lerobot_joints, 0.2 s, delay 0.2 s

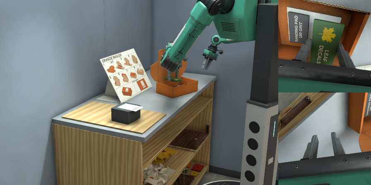R joints 29 50 -52 97 66 -62 34, 542 -274 130, 15 34 -93, -1 94 35, 30. L joints 32 10 -52 82 31 -95 49, 547 35 104, -1 0 -100, -2 100 0, 57. Torso joints 928. Base. Camera -1119 1671 730, 74 -60 -30, -63 -78 0
{"right_j1.pos": 28.5, "right_j2.pos": 50.5, "right_j3.pos": -51.9, "right_j4.pos": 97.0, "right_j5.pos": 65.8, "right_j6.pos": -61.5, "right_j7.pos": 34.0, "right_grip.pos": 28, "left_j1.pos": 31.8, "left_j2.pos": 10.2, "left_j3.pos": -51.9, "left_j4.pos": 82.1, "left_j5.pos": 30.6, "left_j6.pos": -95.4, "left_j7.pos": 49.1, "left_grip.pos": 51, "t1.pos": 928.4, "forward.pos": 0.0, "left.pos": 0.0, "turn_left.pos": 0.0}

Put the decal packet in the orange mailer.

{"right_j1.pos": 28.5, "right_j2.pos": 50.5, "right_j3.pos": -52.0, "right_j4.pos": 97.0, "right_j5.pos": 65.7, "right_j6.pos": -61.5, "right_j7.pos": 34.0, "right_grip.pos": 28, "left_j1.pos": 29.9, "left_j2.pos": 8.6, "left_j3.pos": -53.3, "left_j4.pos": 73.6, "left_j5.pos": 28.6, "left_j6.pos": -87.2, "left_j7.pos": 46.2, "left_grip.pos": 47, "t1.pos": 928.4, "forward.pos": 0.0, "left.pos": -0.1, "turn_left.pos": 0.0}
